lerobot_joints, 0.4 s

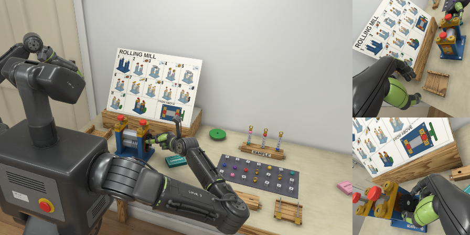R joints 35 58 -43 119 78 -34 78, 458 -95 101, -7 95 -32, 97 -2 -26, 21, tips 15 22 124, 16 71 125, 7 45 63, -10 43 56, -22 42 51. L joints 96 63 -60 101 102 -87 -2, 454 261 272, 0 0 -100, -71 70 0, 35, tips 15 -22 124, 24 -71 125, 6 -72 125, -10 -40 66, -21 -39 59. Torso joints 368. Base. Camera -484 -546 821, 81 29 -51, 35 -94 2
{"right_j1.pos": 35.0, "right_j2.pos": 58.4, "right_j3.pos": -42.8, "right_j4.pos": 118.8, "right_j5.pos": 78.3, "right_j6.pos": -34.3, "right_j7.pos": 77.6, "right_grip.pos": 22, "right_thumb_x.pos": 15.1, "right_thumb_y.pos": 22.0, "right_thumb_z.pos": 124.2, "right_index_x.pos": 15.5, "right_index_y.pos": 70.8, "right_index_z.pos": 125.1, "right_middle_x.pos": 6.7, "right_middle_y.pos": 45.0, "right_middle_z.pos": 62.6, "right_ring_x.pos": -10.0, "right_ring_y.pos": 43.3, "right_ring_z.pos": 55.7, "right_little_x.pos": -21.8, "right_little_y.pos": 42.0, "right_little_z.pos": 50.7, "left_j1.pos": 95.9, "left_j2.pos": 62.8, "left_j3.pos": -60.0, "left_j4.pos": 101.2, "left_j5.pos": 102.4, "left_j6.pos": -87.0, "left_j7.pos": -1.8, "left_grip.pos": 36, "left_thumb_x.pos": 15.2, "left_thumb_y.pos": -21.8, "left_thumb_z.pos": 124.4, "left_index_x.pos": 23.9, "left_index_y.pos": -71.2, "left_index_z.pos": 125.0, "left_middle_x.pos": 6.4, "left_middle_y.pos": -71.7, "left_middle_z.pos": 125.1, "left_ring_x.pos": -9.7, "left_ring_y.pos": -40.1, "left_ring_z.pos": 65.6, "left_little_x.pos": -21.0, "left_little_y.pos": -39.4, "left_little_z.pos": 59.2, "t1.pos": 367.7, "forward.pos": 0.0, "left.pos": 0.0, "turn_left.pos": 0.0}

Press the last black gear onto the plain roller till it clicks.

{"right_j1.pos": 35.2, "right_j2.pos": 57.9, "right_j3.pos": -42.9, "right_j4.pos": 119.3, "right_j5.pos": 76.9, "right_j6.pos": -34.5, "right_j7.pos": 78.9, "right_grip.pos": 6, "right_thumb_x.pos": 16.9, "right_thumb_y.pos": 37.6, "right_thumb_z.pos": 121.0, "right_index_x.pos": 16.9, "right_index_y.pos": 55.8, "right_index_z.pos": 121.7, "right_middle_x.pos": 6.8, "right_middle_y.pos": 45.0, "right_middle_z.pos": 62.5, "right_ring_x.pos": -10.1, "right_ring_y.pos": 43.6, "right_ring_z.pos": 55.6, "right_little_x.pos": -21.4, "right_little_y.pos": 42.0, "right_little_z.pos": 50.6, "left_j1.pos": 95.9, "left_j2.pos": 62.8, "left_j3.pos": -60.0, "left_j4.pos": 101.2, "left_j5.pos": 102.4, "left_j6.pos": -87.0, "left_j7.pos": -1.8, "left_grip.pos": 36, "left_thumb_x.pos": 15.1, "left_thumb_y.pos": -22.0, "left_thumb_z.pos": 124.4, "left_index_x.pos": 23.9, "left_index_y.pos": -71.6, "left_index_z.pos": 125.0, "left_middle_x.pos": 6.3, "left_middle_y.pos": -71.8, "left_middle_z.pos": 125.1, "left_ring_x.pos": -9.8, "left_ring_y.pos": -40.1, "left_ring_z.pos": 65.7, "left_little_x.pos": -20.8, "left_little_y.pos": -39.4, "left_little_z.pos": 59.3, "t1.pos": 367.7, "forward.pos": 0.0, "left.pos": 0.0, "turn_left.pos": 0.0}
